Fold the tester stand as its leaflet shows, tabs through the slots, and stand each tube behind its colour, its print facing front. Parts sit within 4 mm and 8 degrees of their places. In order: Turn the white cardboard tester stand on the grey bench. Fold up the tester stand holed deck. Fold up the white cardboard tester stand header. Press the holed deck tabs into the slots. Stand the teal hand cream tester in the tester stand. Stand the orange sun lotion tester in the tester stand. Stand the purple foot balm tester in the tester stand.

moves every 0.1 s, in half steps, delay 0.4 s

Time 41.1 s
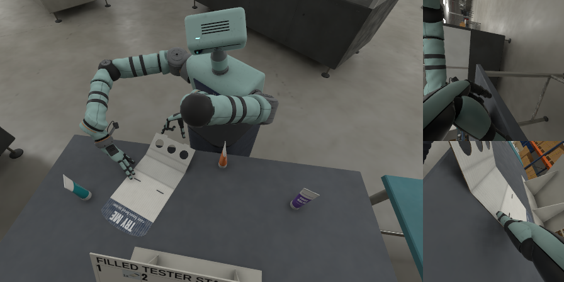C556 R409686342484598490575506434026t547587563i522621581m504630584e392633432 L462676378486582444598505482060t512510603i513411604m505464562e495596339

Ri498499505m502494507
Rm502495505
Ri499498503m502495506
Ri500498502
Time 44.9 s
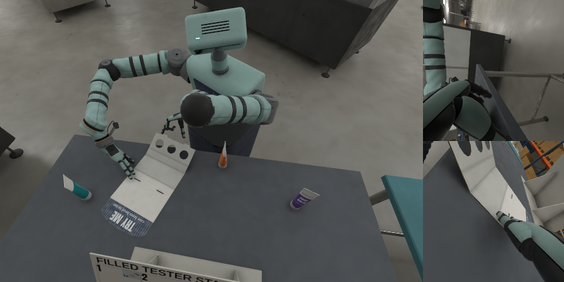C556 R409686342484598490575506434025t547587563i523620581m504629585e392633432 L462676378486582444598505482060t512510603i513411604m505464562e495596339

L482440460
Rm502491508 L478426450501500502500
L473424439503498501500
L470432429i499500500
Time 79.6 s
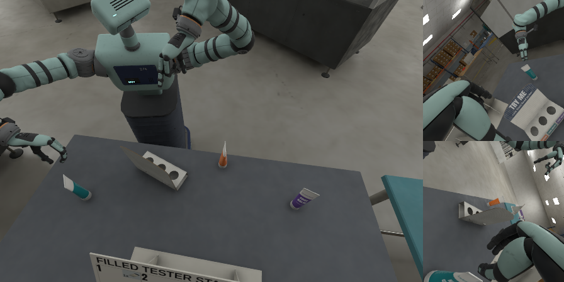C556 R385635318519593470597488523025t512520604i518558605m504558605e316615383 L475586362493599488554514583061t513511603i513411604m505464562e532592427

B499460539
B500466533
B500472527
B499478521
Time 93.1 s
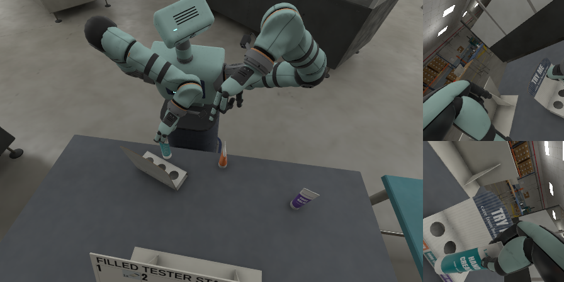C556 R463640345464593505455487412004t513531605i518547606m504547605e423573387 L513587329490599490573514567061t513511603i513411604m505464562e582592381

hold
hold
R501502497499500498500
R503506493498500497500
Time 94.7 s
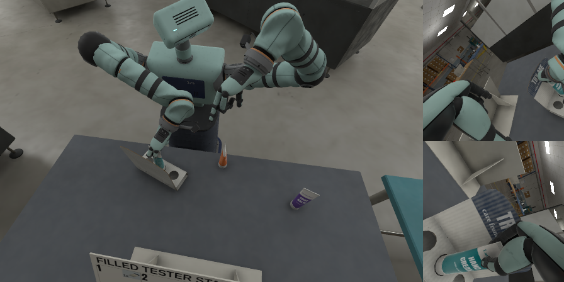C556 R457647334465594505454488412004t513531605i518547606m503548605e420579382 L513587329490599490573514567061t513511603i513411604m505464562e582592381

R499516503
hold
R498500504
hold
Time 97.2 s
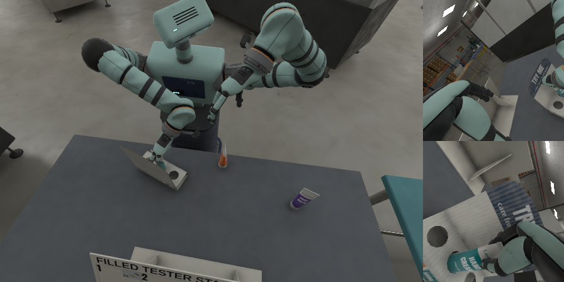C556 R457655335465594505454488412008t512529605i518549606m503549605e421582379 L513587329490599490573514567081t512511603i517411604m503411605e582592381

hold
hold
R498492501 L498500504499502498500t500493501i500502501m500503500
R498468501e490494504 L499520510496510498500t500487501i500508501m500509500
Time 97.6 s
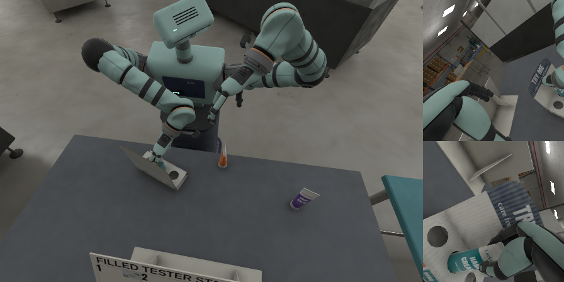C556 R457655335465594505454488412019t512523605i518556606m503555605e421582379 L513587329490599490573514567081t512511603i517411604m503411605e582592381

R499440506e487482513 L502542518494518494500t500484501i500511501m500513500
R502428522500498500500 L506558525490526492500t500487500i500512500m500513500
R503426538499496498500 L506566529487530491500t500488500i500511500m500512500
R481434545496492493500 L506570529487530491500t500486500i500511500m500512500
R453442546494488490500 L505570527487532491500t500487500i500512500m500512500
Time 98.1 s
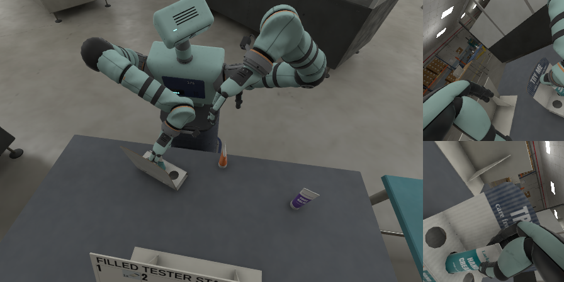C556 R457652335465594505454488412021t512523605i518557606m503556605e421581380 L513589330490599489575515564078t513505604i517414605m503414605e583593381

R435448543495486489500 L503570527487532491500t500494500i500511500m500512500
R426450540497484488500 L503570527489530493500t500497500m500505500
R426450540496484486500e380510545 L505572527487532494500t500497500i500506500m500505500
R426450540494484487500 L507574526487532494500i500503500m500501500
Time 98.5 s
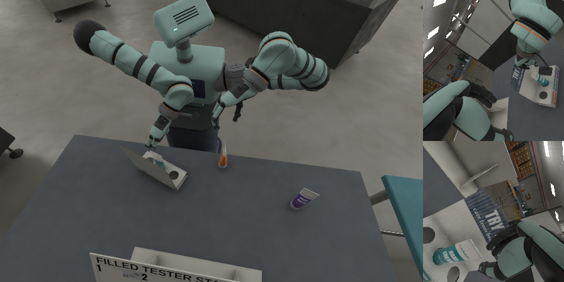C556 R457638341468595502457487410021t512523605i518557606m503556605e415572388 L515604335493598482588515546047t513489604i517429606m503429605e591600386

R424450541496482486500 L507576526488530496500t501488497i500508498m500504499
R422450542496482486500 L507578526487528499500t500499500i500502500m500501500
R420450541496482486500 L505568518492520498500i501500500
R421450540499482487500 L502550511496510498500
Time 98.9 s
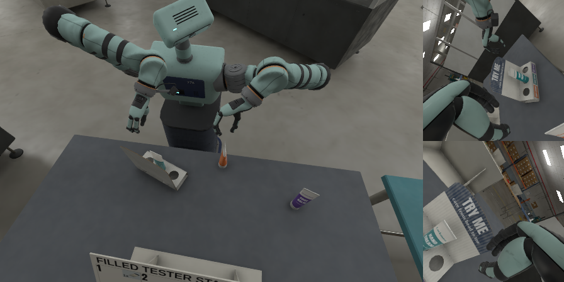C556 R442627350478597494468487406021t512523605i518557606m503556605e390570399 L516620340493596473597513522030t513482605i517440606m503439605e598606395

R431456534500486488500 L498526504i500498500
R446466527499488491500 L498508501
R470480516500494496500
hold
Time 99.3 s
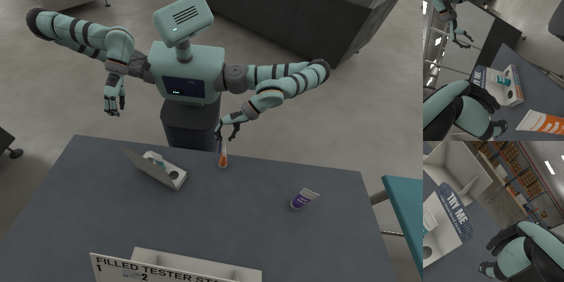C556 R427616359490599487480486403021t512523605i518557606m503556605e365579414 L518637345489593466599513501022t513477604i517444605m503442605e601608403

hold
R500498500500500500500
hold
L499496503
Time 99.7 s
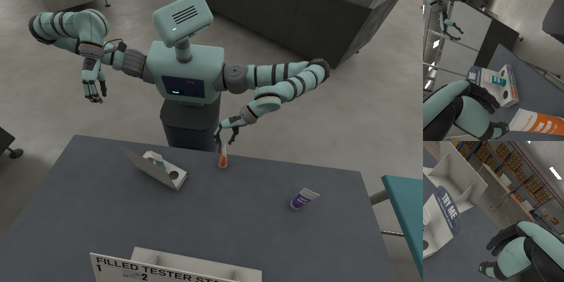C556 R415609364498599486488486402021t512523605i518557606m503556605e354589426 L517641345489593466599512500025t512479604i518442605m503442605e601608404

L499500503
L499516503
L501536502
L501548502
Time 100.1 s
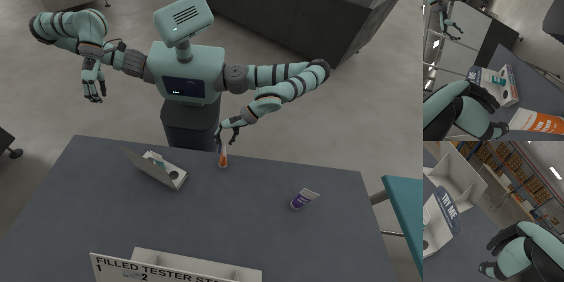C556 R415609364498599486488486402021t512523605i518557606m503556605e354589426 L518641345489593466599512500025t512479604i517442605m503441605e601608404

L501550502t500497500i500502500m500502500
L499542503t500496500i500504500m500505500
L499530503i500504500
R500496504 L499516503t500496499i500502500m500501500
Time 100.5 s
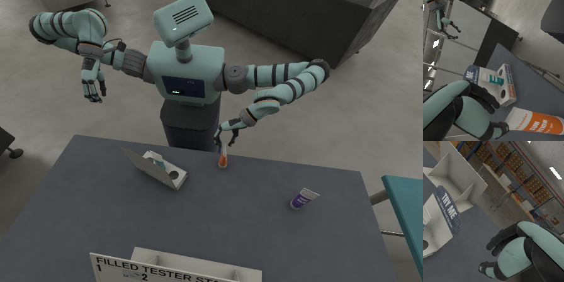C556 R415609364498599486488486402021t512523605i518557606m503556605e354589426 L518645345489593466599512500025t512479604i517442605m503441605e602609404

Lt500499500i500501500m500501500
Lt500497500i500502500m500501500
Lt501494498i500505499m500503499
Lt500497500i500504500m500504500
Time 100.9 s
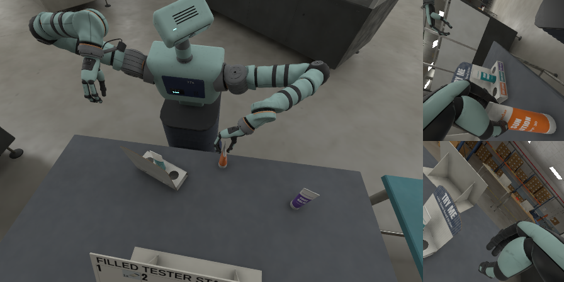C556 R415609364498599486488486402021t512523605i518557606m503556605e354589426 L518655345489593466599512500018t513476604i517445605m503445605e602610403

Lt500497500i500504500m500505500
Li500503501
Lt500498500i500504500m500505500
Lt500502500i500505500m500505500
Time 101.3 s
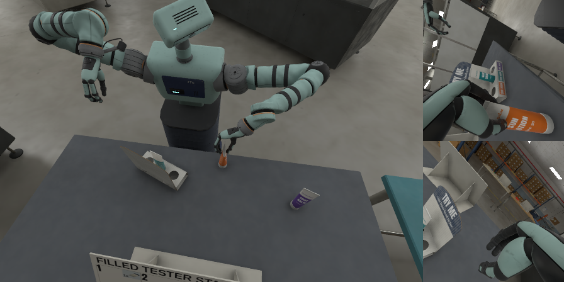C556 R415609364498599486488486402021t512523605i518557606m503556605e354589426 L518656345489593466599512500014t513473604i517447605m503447605e602610403

Lt500499500i500501500m500500499
Lt501494498i500503499m500500499
Lt501487496i500505498m500500499
Lt501485495i500508497m500503499
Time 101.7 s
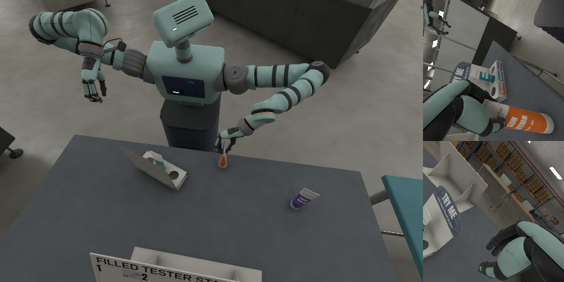C556 R415609364498599486488486402021t512523605i518557606m503556605e354589426 L518656345489593466599512500007t513471604i517451606m503451605e602610403

L499494503t501487496m500504499
L499482503i499509496m500505498
L499468503
L499462503
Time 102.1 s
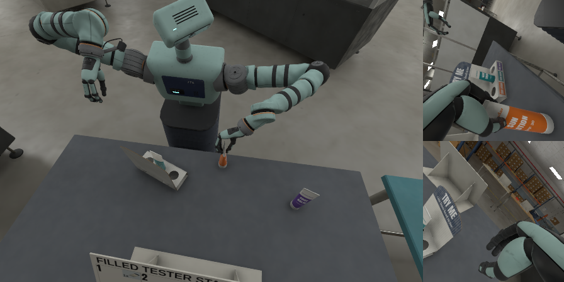C556 R415609364498599486488486402021t512523605i518557606m503556605e354589426 L518656345489593466599512500007t513471604i518453606m503452605e602610403

L499464503
L500478500
hold
L499496503
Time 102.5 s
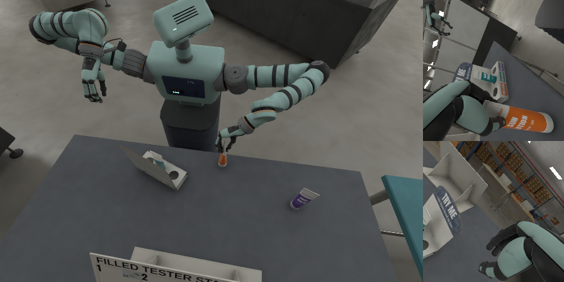C556 R415609364498599486488486402021t512523605i518557606m503556605e354589426 L518653345489593466599512500005t513470604i518453605m503452605e602610404

hold
L499492503
L494464502500496500500
L487430501500492500500
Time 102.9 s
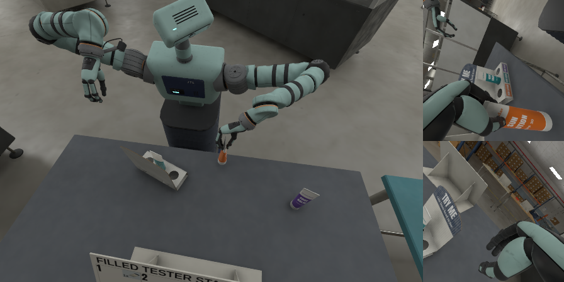C556 R415609364498599486488486402021t512523605i518557606m503556605e354589426 L518648345489593466599512500005t513470604i517453605m503453605e602609404

L481408503500488500500
L476398503500482500500
L468398501498476501500e478484455
L460406500498470501500e469474446
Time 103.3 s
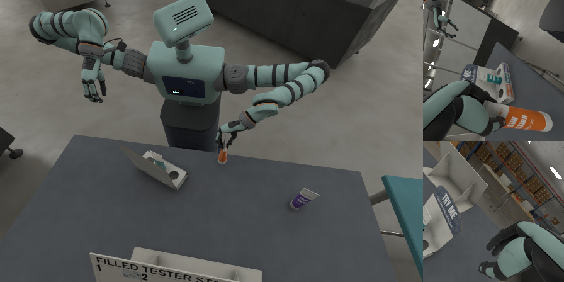C556 R415609364498599486488486402021t512523605i518557606m503556605e354589426 L517645345489593466599512501005t513470604i517453605m503453605e602609403

L453428501500466500500
L452448502500464500500
L451468500498462501500
L451482500498462501500i500507497m501504498
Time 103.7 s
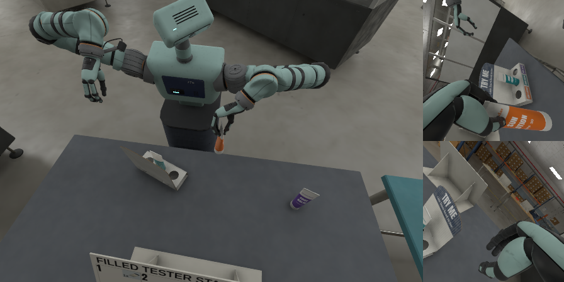C556 R415609364498599486488486402021t512523605i518557606m503556605e354589426 L512624345494593465598512514005t513470604i517453605m503453605e598606396

L452494502498464501500
L452500502498464501500
L451504500501462502500
L451510500501462502500
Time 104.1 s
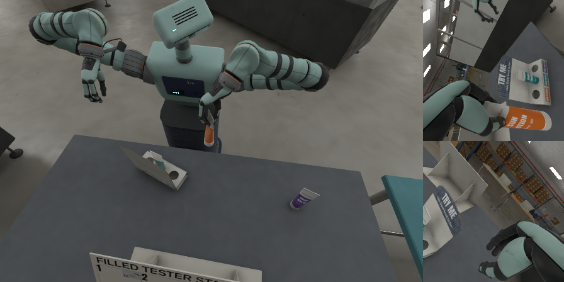C556 R415609364498599486488486402021t512523605i518557606m503556605e354589426 L502613344504593464591512540005t513470604i517453605m503453605e589599384

L453526501498464501500
L455544500498464501500
L460568500498468501500
L466586498500474500500
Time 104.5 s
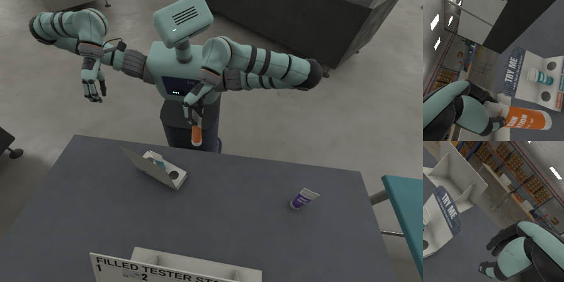C556 R415609364498599486488486402021t512523605i518557606m503556605e354589426 L492613344514593467576512564005t513470604i518453605m504453605e576591376

L468590487500480500500
L466582472498486501500
L466556453499492503500
L465528441
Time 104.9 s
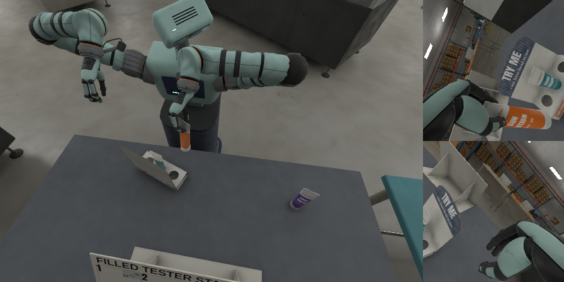C556 R415609364498599486488486402021t512523605i518557606m503556605e354589426 L482624343522593471556512582005t513470604i518453605m504453605e560584370

L472516449
L482512464
L494504483
hold
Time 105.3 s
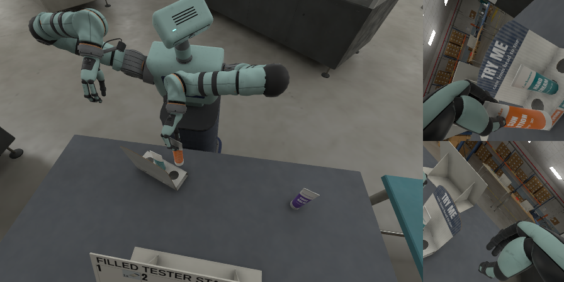C556 R415609364498599486488486402021t512523605i518557606m503556605e354589426 L474641337525593474546512588005t513470604i518453605m504453605e547588362

hold
L501496502
L501498502
L506502501500498500500
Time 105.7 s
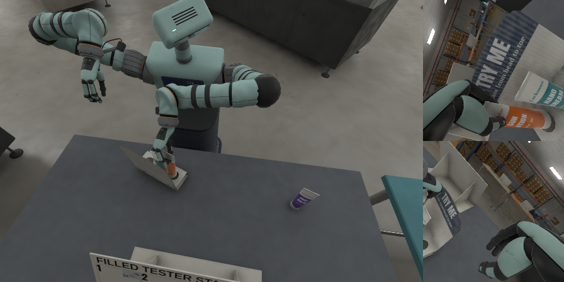C556 R415609364498599486488486402021t512523605i518557606m503556605e354589426 L469645328525593474546512588005t513470604i518453605m504453605e543593358

L508506502500496500500
hold
hold
hold
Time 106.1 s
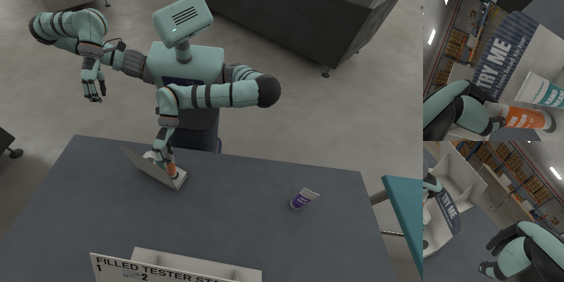C556 R415609364498599486488486402021t512523605i518557606m503556605e354589426 L469645328525593474546512588005t513470604i518453605m504453605e543593358

hold
hold
L504498502t502487496i499507498
hold
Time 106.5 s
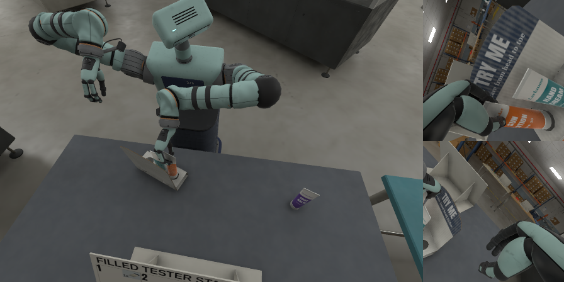C556 R415609364498599486488486402021t512523605i518557606m503556605e354589426 L470646328525593474544512589005t513470604i518453605m504453605e543593358

L504496502
hold
hold
L500496504500506500500
L497496507500510500500
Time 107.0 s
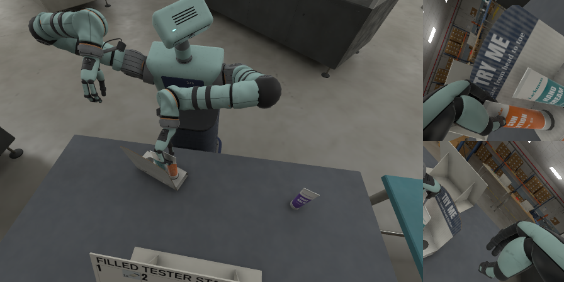C556 R415609364498599486488486402021t512523605i518557606m503556605e354589426 L470646328525593474545512589004t513469604i518452605m504453605e543594358

hold
hold
hold
L500500504500504500500
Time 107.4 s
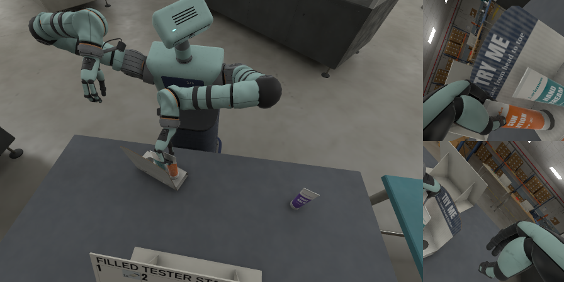C556 R415609364498599486488486402021t512523605i518557606m503556605e354589426 L470646328525593474546512588004t514469604i518452606m504453605e544594358

L500502504500506500500
L502506503
L502510503
L502514503
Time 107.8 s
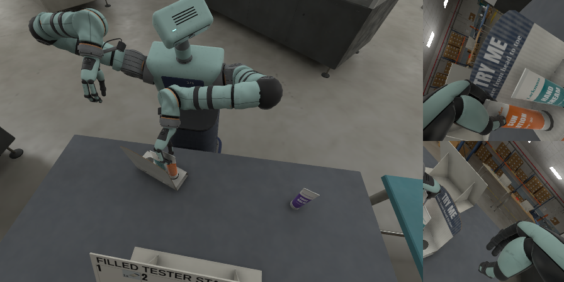C556 R415609364498599486488486402021t512523605i518557606m503556605e354589426 L470646329524593473548512587004t514469604i518452606m504453605e544594358

L502518503
L502522503
L503522505
L503520505t500488496i500509497
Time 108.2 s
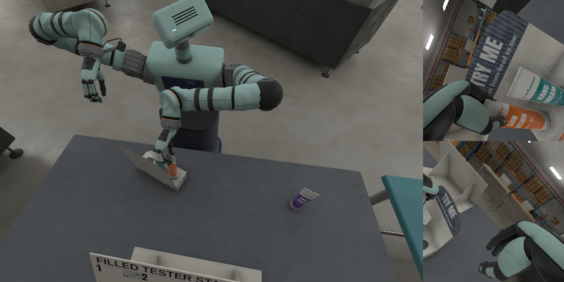C556 R415609364498599486488486402021t512523605i518557606m503556605e354589426 L469648329523593473551512585004t514469604i518452606m504453605e545596357

L502516503
L502508503
hold
hold
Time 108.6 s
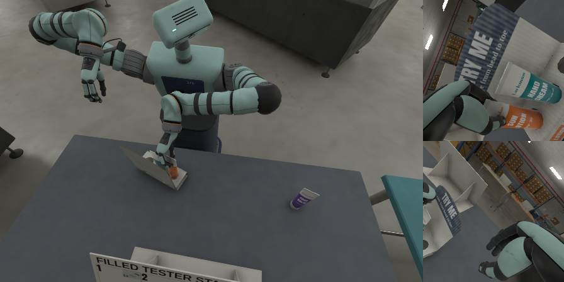C556 R415609364498599486488486402021t512523605i518557606m503556605e354589426 L470653329524593473551512585004t514469604i518452606m504453605e545598356

hold
Lt500494498i499504498m500502499
Lt501500500i500501500m500501500
Lt500501500i500499500m500499500
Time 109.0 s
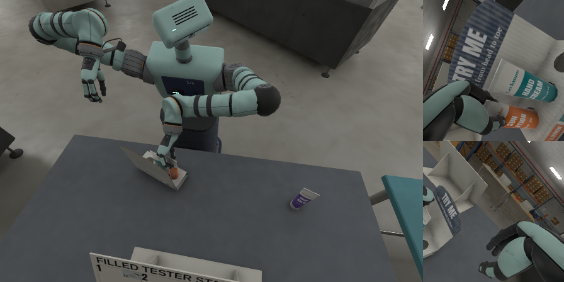C556 R415609364498599486488486402021t512523605i518557606m503556605e354589426 L470655330523593473551512585004t513469604i518452606m504453605e544599355

Lt500502500i500498500m500498500
Lt500502500i500498500m500497500
Lt500503500i500497500m500497500
Lt500506500i500492500m500493500
Li500494499m500495500
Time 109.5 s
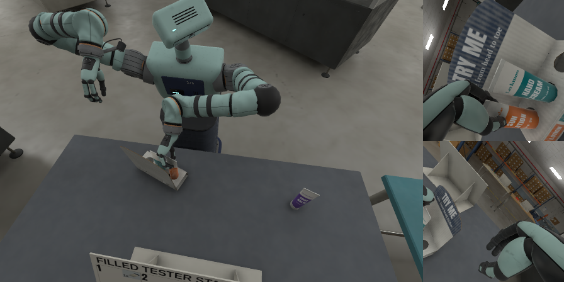C556 R415609364498599486488486402021t512523605i518557606m503556605e354589426 L470655330523593473551512585007t513471605i518451606m504452605e544599355

hold
Li499499500
L501484502m500499500
L501458502
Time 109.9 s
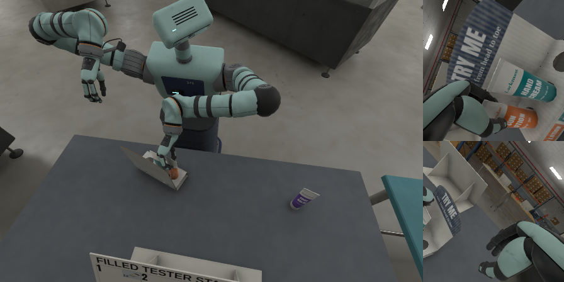C556 R415609364498599486488486402021t512523605i518557606m503556605e354589426 L470656330523593473551512585014t513474605i518447606m504448605e544599355

L505438508i500501500
L514430522
L532438525502496503500
L554452518504490510500
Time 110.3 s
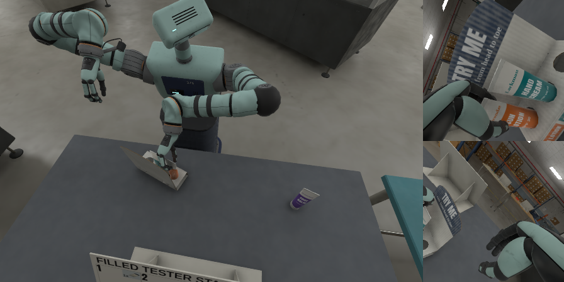C556 R415609364498599486488486402021t512523605i518557606m503556605e354589426 L470655330523593473551512585021t513477604i518443606m504444605e544599355

L571464507506484513500
L581470496508480516500
L583474490507478519500
L585476489507478519500
